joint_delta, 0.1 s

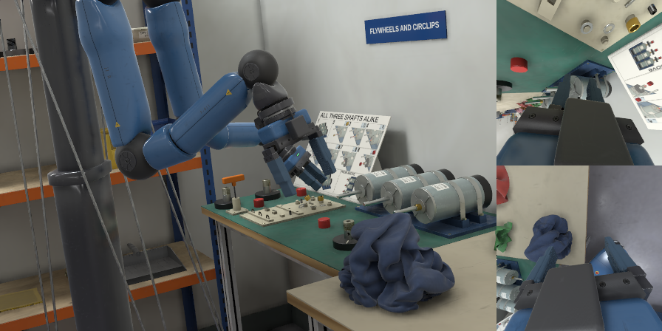R joints 12 0 125 0 -105 33, 466 -298 294, 34 -7 -94, -67 -72 -19, 94. L joints 60 3 78 41 -63 80, 412 532 103, 68 0 -74, 33 89 31, 34. Torso joints 831. Camera 595 -1547 562, -19 97 -18, 98 17 -11

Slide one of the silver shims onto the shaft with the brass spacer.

R500500499499500500500 L563562369554476520500
